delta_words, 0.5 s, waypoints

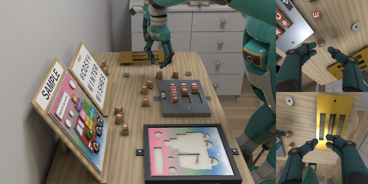R 45 454 1252, -1 100 0, -18 0 98, 20, tips 0 -19 146, 12 18 147, -12 18 147. L 72 490 1104, 1 100 1, -78 0 62, 29, tips 0 24 145, 12 -22 147, -12 -22 147. Base. Camera 1408, 0 49 87, 100 1 0

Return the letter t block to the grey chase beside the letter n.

R right 0 tipaway 0 open 1t500499500i500501501m500500500 L right 2 down 37 near 4 cw 2 tipright 1 close 1t500500501i500500500m500500499 B500500500
